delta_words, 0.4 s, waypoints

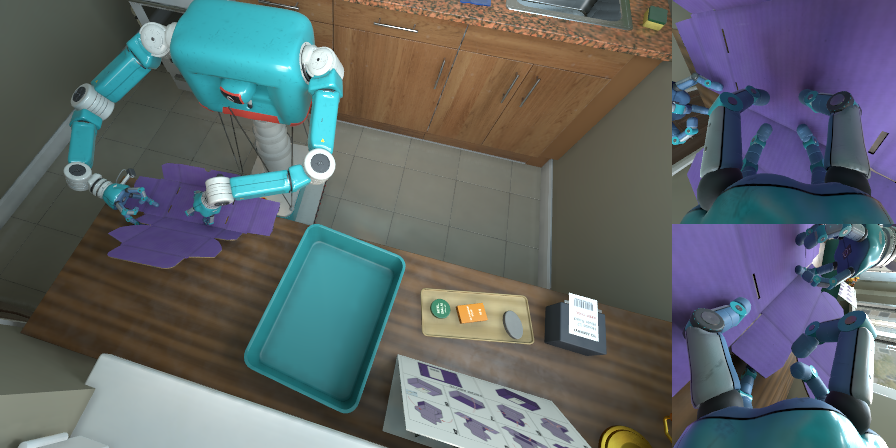R -602 940 473, 85 41 -34, 1 -64 -77, 58, tips 0 -52 123, 19 0 91, 0 19 91, -53 0 123. L -441 963 487, -57 81 14, 71 41 57, 46, tips 0 30 124, 30 0 123, 0 -30 123, -32 0 123. Base. Camera 991, 1 91 41, 100 -1 0

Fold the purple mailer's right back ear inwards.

R right 5 up 13 away 15 tipaway 1 ccw 2 tipleft 2 open 1t500500500i500500500m500500500r500500500 L right 1 down 13 away 2 tipaway 1 tipright 1 open 2t500501500i500500500m500500500r493500503 B500500500
